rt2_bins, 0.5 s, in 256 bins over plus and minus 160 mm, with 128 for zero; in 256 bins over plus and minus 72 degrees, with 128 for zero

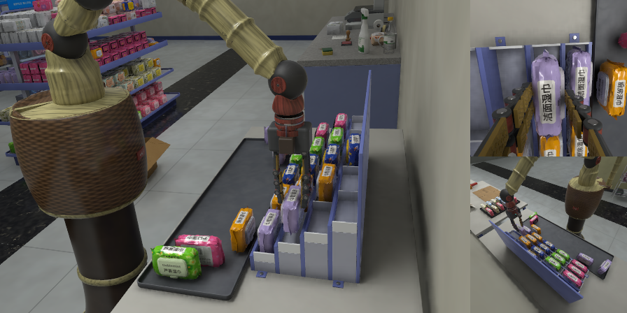R 712 -308 178, 0 0 -100, -99 13 0, 44. Base. Camera 779 -1194 678, -20 89 -40, 98 17 -10

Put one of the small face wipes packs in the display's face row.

0 128 127 102 128 128 128 175 128 128 128
